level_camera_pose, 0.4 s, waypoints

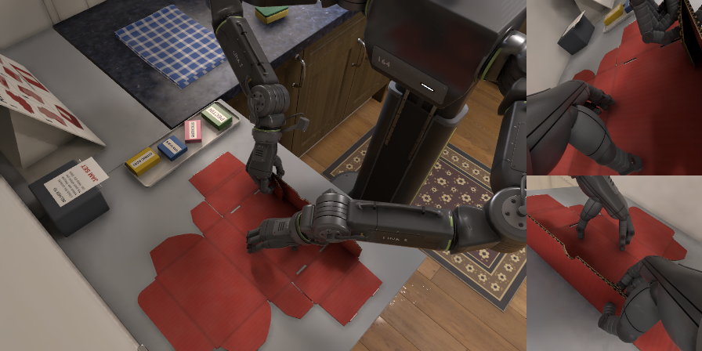R 46 813 540, 33 94 -10, -50 9 -86, 4, tips 16 26 90, 16 48 89, 5 37 60, -8 34 53, -18 33 48. L 43 827 402, -2 100 0, 98 2 -22, 77, tips 14 4 103, 17 -85 105, 3 -86 105, -10 -86 102, -24 -85 87. Base. Camera 841, 2 82 57, 100 -2 0
R512703385533594490450509414004t500500500i500500500m500500500r500500500l500500500 L511707350498600500598502478077t500500500i500500500m500500500r500500500l500500500 B500500500

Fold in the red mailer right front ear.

R507703387534594490450509414013t496493500i499510501m500499502r500500501l501500501 L511710351500600501598500478074t500499500m501505502l500499500
